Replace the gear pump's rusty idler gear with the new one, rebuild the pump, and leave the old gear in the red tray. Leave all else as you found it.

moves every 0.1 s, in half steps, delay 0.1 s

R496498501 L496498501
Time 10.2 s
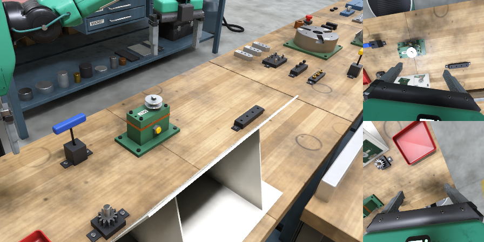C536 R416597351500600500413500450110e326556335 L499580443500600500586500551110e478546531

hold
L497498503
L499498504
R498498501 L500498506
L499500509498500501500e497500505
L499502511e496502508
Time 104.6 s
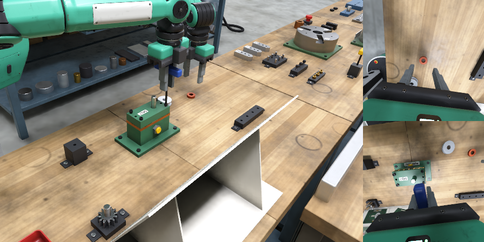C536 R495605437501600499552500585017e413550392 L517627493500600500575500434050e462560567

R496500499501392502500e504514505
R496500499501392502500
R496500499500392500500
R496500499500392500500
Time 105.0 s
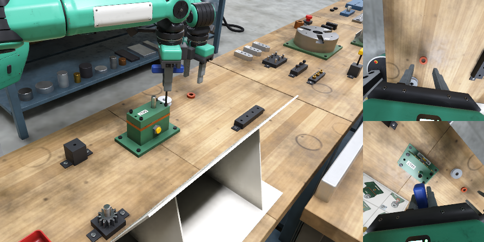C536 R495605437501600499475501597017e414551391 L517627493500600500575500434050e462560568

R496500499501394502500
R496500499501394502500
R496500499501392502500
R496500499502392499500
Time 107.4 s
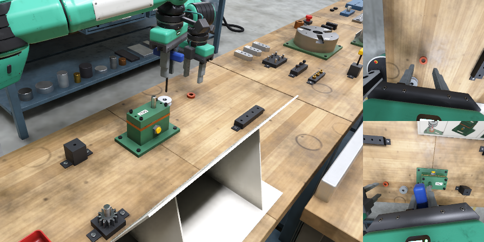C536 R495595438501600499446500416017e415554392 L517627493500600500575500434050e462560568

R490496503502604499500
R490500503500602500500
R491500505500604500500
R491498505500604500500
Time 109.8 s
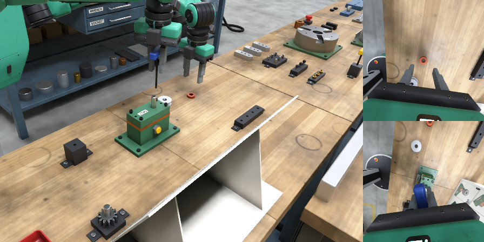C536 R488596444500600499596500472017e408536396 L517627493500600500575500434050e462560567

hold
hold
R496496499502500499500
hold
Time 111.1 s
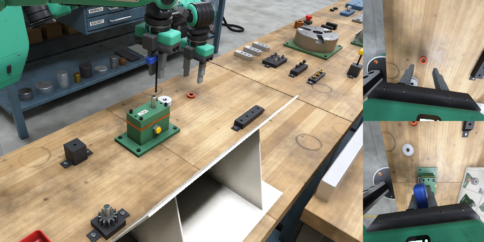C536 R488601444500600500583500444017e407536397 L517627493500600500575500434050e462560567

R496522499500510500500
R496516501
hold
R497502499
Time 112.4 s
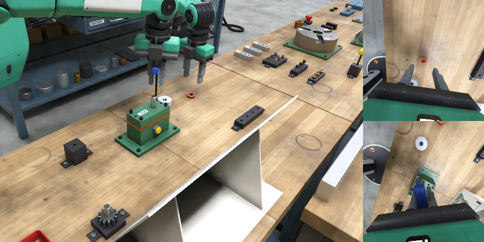C536 R488606444500600499600500503017e410540394 L517627493500600500575500434050e462560567

R497500499500394500500
R497500499500394500500
R497498499500394500500
R497498499502394499500
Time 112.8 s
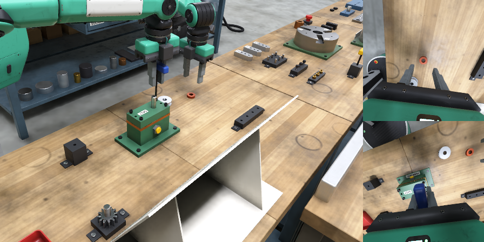C536 R488606444500600499569500573017e411545391 L517627493500600500575500434050e462560567

R497498499502394499500
R497498499502394499500
R497498499500394500500e506518500
R497498499500394500500
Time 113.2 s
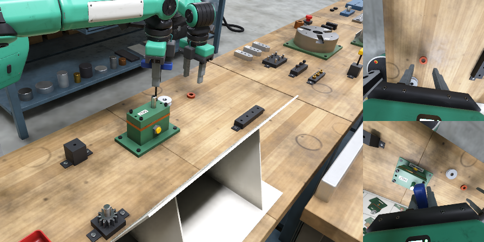C536 R488606444500600500498500600017e412549389 L517627493500600500575500434050e462560567

R496498499500396500500
R496498499502396499500
R496498499502396499500
R496498499500394500500
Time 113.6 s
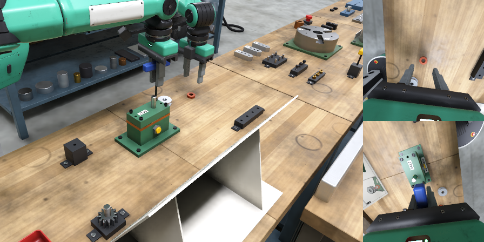C536 R488606444501600500428501569017e413552387 L517627493500600500575500434050e462560568

R497498499500394500500
R497498499500396500500
R497498499500396500500
R496498499500394500500
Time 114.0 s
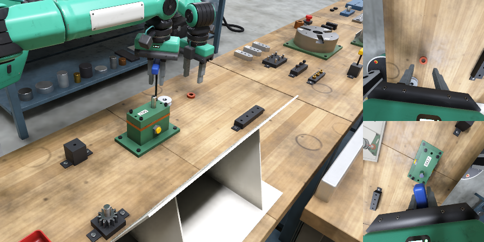C536 R488606444501600500400501499017e414555387 L517627493500600500575500434050e462560568

R496498499500394500500
R496498499500396500500e504510505
R497498499500396500500
R497498499500394500500
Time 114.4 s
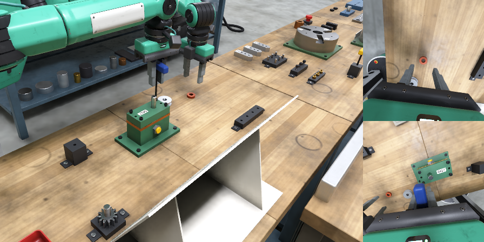C536 R488606444501600500429500429017e414557386 L517627493500600500575500434050e462560568

R497498499500398500500
R496498499500412500500
R496498499500432500500
R496490499500462500500
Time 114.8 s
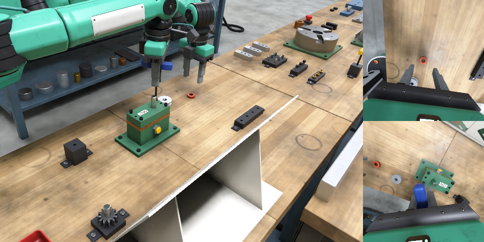C536 R488606444500600500495500400017e415559386 L517627493500600500575500434050e462560567

R496484499500492500500
R496482499500524500500
R496490501500554500500
R498496501500582500500
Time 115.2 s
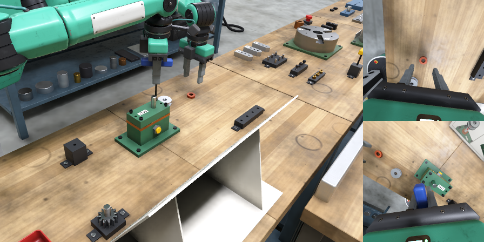C536 R488604444500600500504500400017e415559386 L517627493500600500575500434050e462560567

R497498499500600500500
R497498499500606500500
R497498499500608500500e496486508
R497496499499608498500
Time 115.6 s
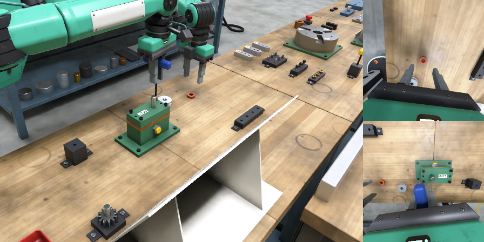C536 R488604444500600500440500420017e415557387 L517627493500600500575500434050e462560567

R497496499499610498500
R496498499502610499500
R497498499502610499500
R497498499500608500500
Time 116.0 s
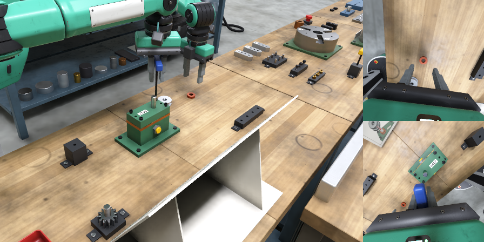C536 R488604444500600500401500489017e414554387 L517627493500600500575500434050e462560567

R496498499500608500500
R496498499500610500500
R497496499500608500500
R497498499500610500500
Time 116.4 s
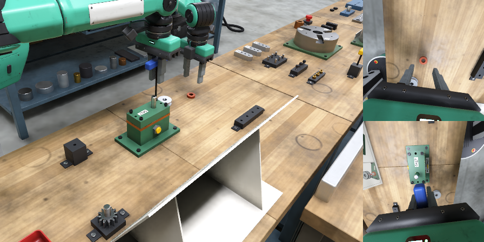C536 R488604444500600500423500564017e413551388 L517627493500600500575500434050e462560567

R496498499500610500500e496482514
R497498499499610498500
R497496499499610498500
R496498499500610500500
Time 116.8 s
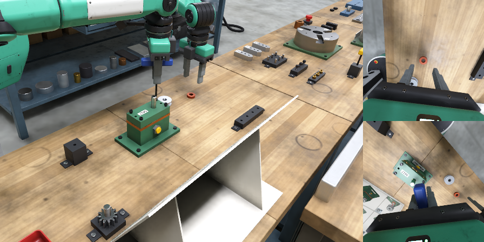C536 R488604444501600500493500600017e412547389 L517627493500600500575500434050e462560567

R496498499500608500500
R497498497500608500500
R497496497500612500500
R496496499500610500500
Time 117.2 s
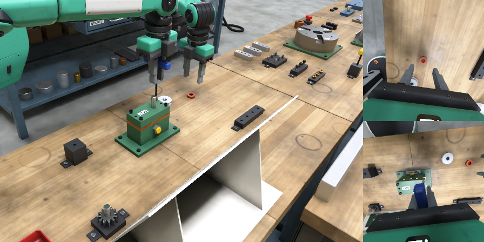C536 R488604444501600500567500574017e411544391 L517627493500600500575500434050e462560567

R496498499500610500500
R496498499500610500500
R496498499500608500500
R497500499500590500500
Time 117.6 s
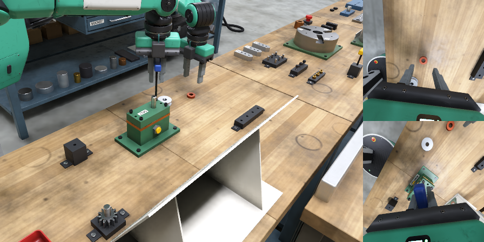C536 R488604444501600500600499502017e409540393 L517627493500600500575500434050e462560567

R497502499500572500500e498492520
R497504499500540500500
R496504499500514500500
R496506499
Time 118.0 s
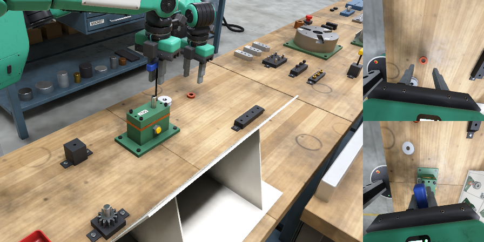C536 R488604444500600499588499452017e408537396 L517627493500600500575500434050e462560567

R497506499
hold
hold
R496500499500474500500
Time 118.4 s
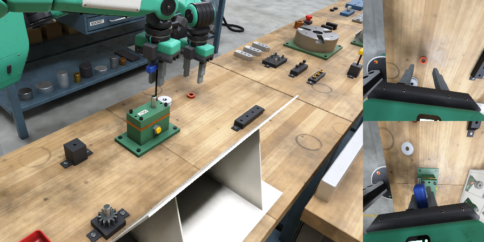C536 R488606444500600500587500451017e408537396 L517627493500600500575500434050e462560567

R496500499500444500500
R497500499500416500500
R497500499500400500500
R497500499502392499500
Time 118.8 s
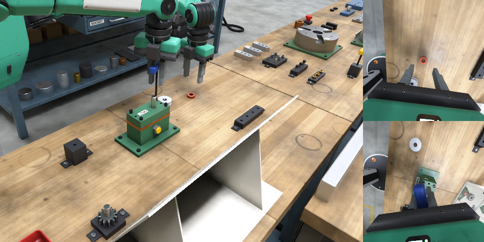C536 R488606444500600499599500485017e409539395 L517627493500600500575500434050e462560567

R497500499502388499500
R497500499500388500500
R497500499500390500500
R497498499502392499500
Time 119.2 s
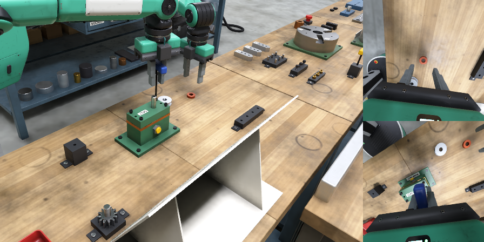C536 R488606444500600499579500561017e411544392 L517627493500600500575500434050e462560567

R497498499502390499500
R497498499500390500500
R496498499500390500500e506518498
R496498499502392499500
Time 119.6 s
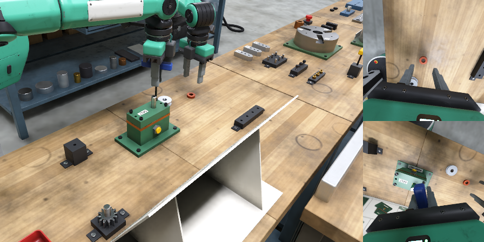C536 R488606444500600499510501599017e412548389 L517627493500600500575500434050e462560567

R496498499502392499500
R497498499500390500500
R497498499500390500500
R496498499500390500500
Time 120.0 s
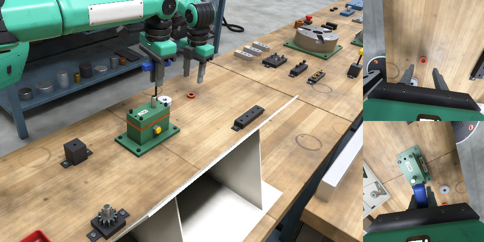C536 R488606444501600500435501576017e413551388 L517627493500600500575500434050e462560568

R496498499500390500500
R496498499500390500500
R496498499501392502500
R496498499500390500500e509512508
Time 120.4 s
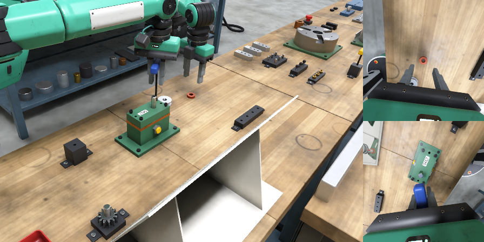C536 R488606444501600500400501506017e414555386 L517627493500600500575500434050e462560568

R496498499500390500500
R496498499500390500500
R497498499501392502500
R497498499501392502500
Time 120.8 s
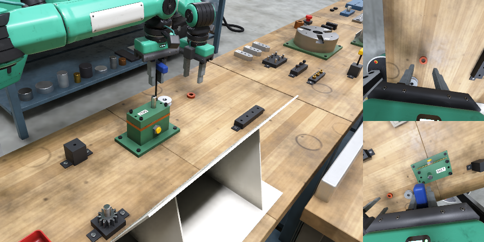C536 R488606444501600500427500431017e414557386 L517627493500600500575500434050e462560567

R496498499500394500500
R496498499500408500500
R496498499500428500500
R496490499500460500500
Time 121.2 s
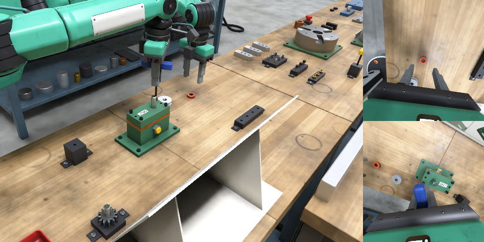C536 R488606444500600500493500400017e415560386 L517627493500600500575500434050e462560568

R496484499500490500500
R496482499500524500500
R496490501500554500500
R497496499500582500500
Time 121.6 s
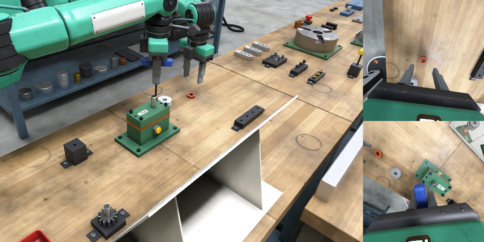C536 R487604444500600500504500400017e415559386 L517627493500600500575500434050e462560568

R499498498500600500500e496486508
R497498499499606498500
R496496499499608498500
R496498499502608499500
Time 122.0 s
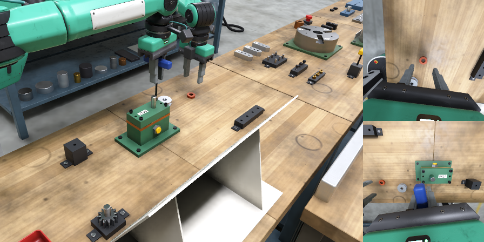C536 R488603444500600499440500420017e414556387 L517627493500600500575500434050e462560567

R497498499502610499500
R497498499500610500500
R497496499500608500500
R497496499500608500500
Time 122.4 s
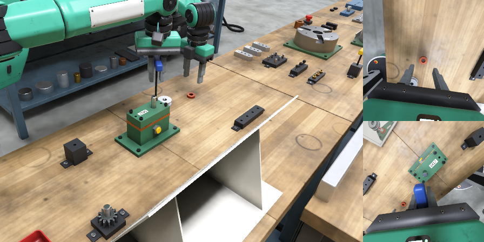C536 R488604444500600500401500489017e414554387 L517627493500600500575500434050e462560567

R497498499500610500500
R497498499499610498500
R496498499499610498500
R496498499500610500500
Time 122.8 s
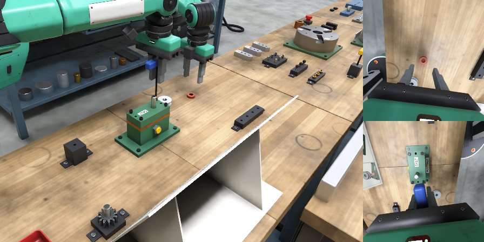C536 R488603444501600500423500564017e413551388 L517627493500600500575500434050e462560567

R496498499500610500500
R497498499500608500500e497484516
R497496499500610500500
R496496499500610500500
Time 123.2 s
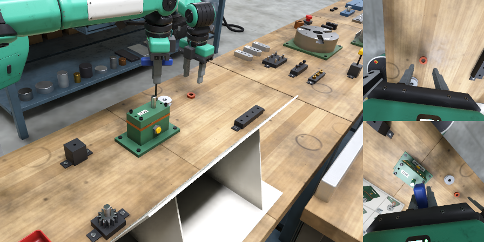C536 R488604444501600500493500600017e412548389 L517627493500600500575500434050e462560567

R496496499500610500500
R497498497500610500500
R497498497500608500500
R496498499500610500500
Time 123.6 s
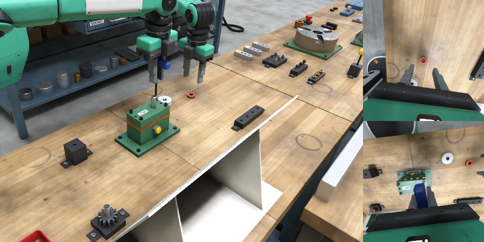C536 R488603444500600500568500574017e411544391 L517627493500600500575500434050e462560568

R496498501500610500500
R496496499500610500500
R497498499500608500500
R497500499500592500500e497486522
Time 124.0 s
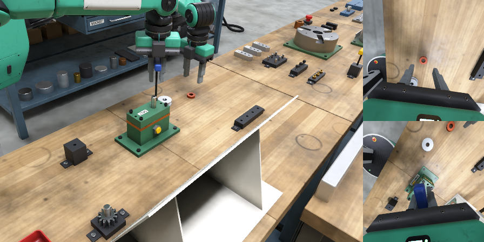C536 R488603444500600500600500502017e409540393 L517627493500600500575500434050e462560567

R496504499500572500500
R496504499500540500500
R497504499500514500500
R497506499
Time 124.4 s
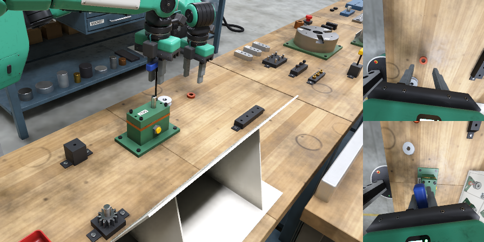C536 R488604444500600500587500451017e408537396 L517627493500600500575500434050e462560567

R497506499
hold
R496500499
hold
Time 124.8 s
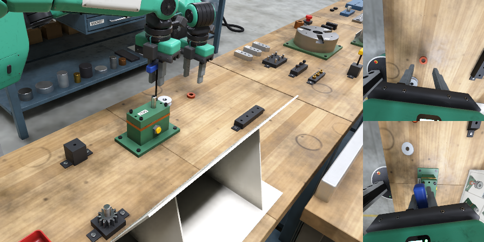C536 R488606444500600500587500451017e408537396 L517627493500600500575500434050e462560567

hold
R497500499500474500500
R497500499500444500500
R497500499500416500500
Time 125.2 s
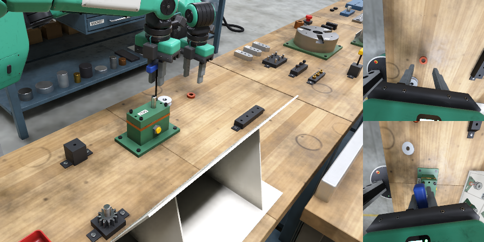C536 R488606444500600500590500457017e408538396 L517627493500600500575500434050e462560567

R497500499500400500500
R497500499500392500500
R497500499502388499500
R497500499502388499500
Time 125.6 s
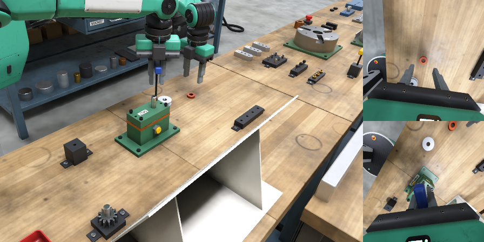C536 R488606444500600499597500524017e410542393 L517627493500600500575500434050e462560567

R497500499502390499500
R497500499500390500500
R497498499500388500500
R497498499500390500500
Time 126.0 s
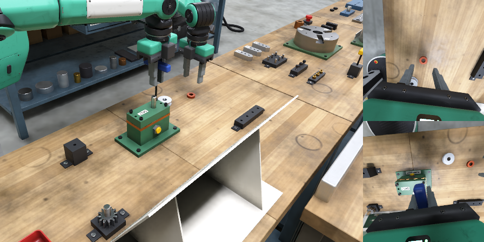C536 R488606444500600499549500587017e412546390 L517627493500600500575500434050e462560567

R496498499502390499500
R496498499502390499500e505516496
R496498499502390499500
R497498499500390500500
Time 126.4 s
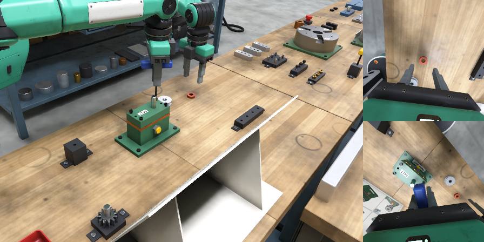C536 R488606444501600500471501596017e412549388 L517627493500600500575500434050e462560567

R497498499500392500500
R496498499500390500500
R496498499500390500500
R496498499500390500500
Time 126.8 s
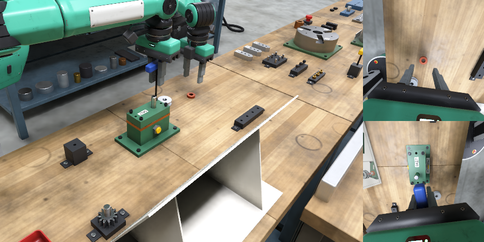C536 R488606444501600500411501545017e413553387 L517627493500600500575500434050e462560568

R497498499500392500500
R496498499500390500500
R497498499500390500500
R497498499500392500500
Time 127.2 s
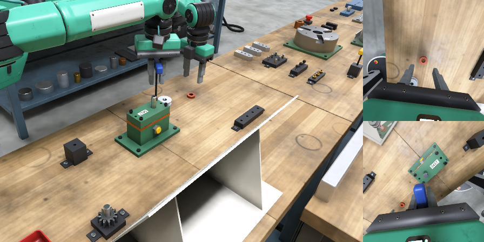C536 R488606444501600500406501465017e414556386 L517627493500600500575500434050e462560568

R497498499500392500500
R496498499500390500500e504508505
R496498499500394500500
R496498499500408500500
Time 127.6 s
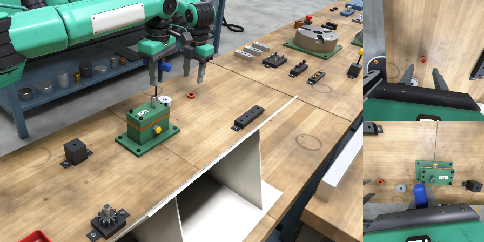C536 R488606444501600500460500409017e415558386 L517627493500600500575500434050e462560567

R497498499500430500500
R497490499500460500500
R496484499500490500500
R496482499500524500500
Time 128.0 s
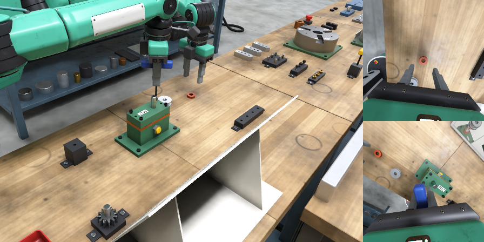C536 R488605444500600500511500401017e415560386 L517627493500600500575500434050e462560567

R496490499500554500500
R498496501500582500500
R498498501500600500500
R497498499500606500500
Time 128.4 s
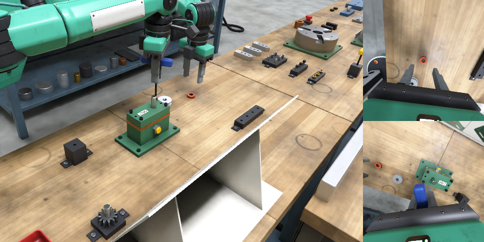C536 R488603444500600500475500403017e415558386 L517627493500600500575500434050e462560568

R497498499499608498500
R497496499499610498500
R496498499500608500500e497484509
R496498499500610500500
